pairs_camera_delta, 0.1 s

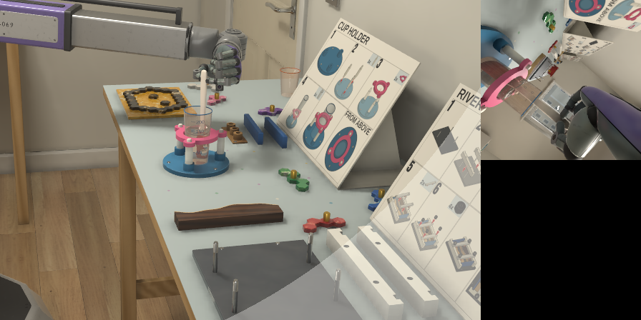R -82 -170 1677, -70 25 -66, 71 29 -64, 0, tips 18 37 104, 19 58 103, 7 33 70, -8 29 64, -17 31 56. Base. Camera 659, 4 -93 -37

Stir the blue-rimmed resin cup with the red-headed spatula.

position x=-26 y=+6 z=-17 rotation rx=+0.0 ry=+0.1 rz=+0.0 thumb thumb_x=-1 thumb_y=+2 thumb_z=-3 index index_x=+1 index_y=-6 index_z=-4 middle middle_x=+0 middle_y=+0 middle_z=+0 ring ring_x=+0 ring_y=+0 ring_z=-1 little little_x=+1 little_y=+0 little_z=+1 | base forward=+0 left=+0 turn_left=+0.0
